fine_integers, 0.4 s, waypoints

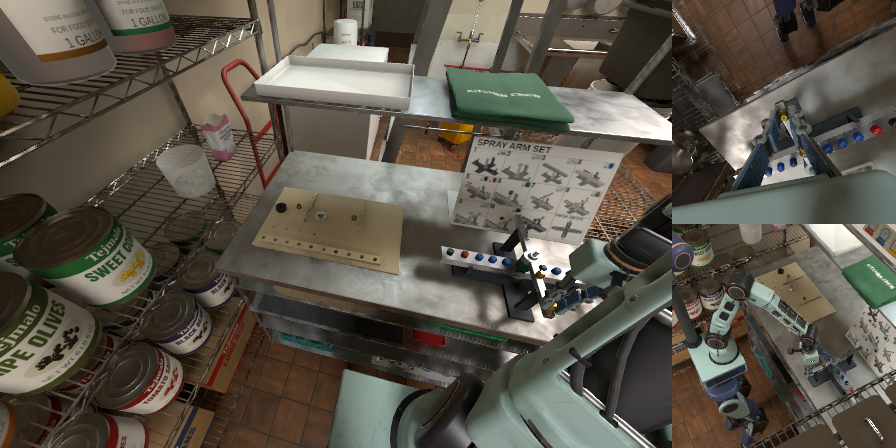R 344 -270 141, 0 0 -100, 20 98 0, 16. Base. Camera -4 153 678, 65 16 -75, 24 -97 0
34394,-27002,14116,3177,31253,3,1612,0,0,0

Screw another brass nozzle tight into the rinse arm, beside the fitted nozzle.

34486,-26989,14127,3045,31266,4,3112,2,-1,1
